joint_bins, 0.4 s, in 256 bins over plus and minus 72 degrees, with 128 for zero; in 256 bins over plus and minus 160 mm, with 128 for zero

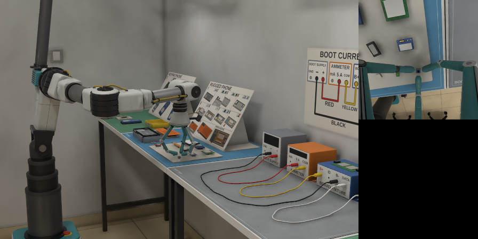R joints 77 79 -66 94 -94 93 -36, 500 -461 3, 0 0 -100, -64 -77 0, 20, tips 0 -16 167, 14 8 168, -14 8 167. Torso joints 243. Base. Camera -232 -2102 518, 40 90 -19, 91 -41 0

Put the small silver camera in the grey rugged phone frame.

126 129 127 129 128 125 127 28 128 128 128 128 128 128 128 128 128 128 128 128 128
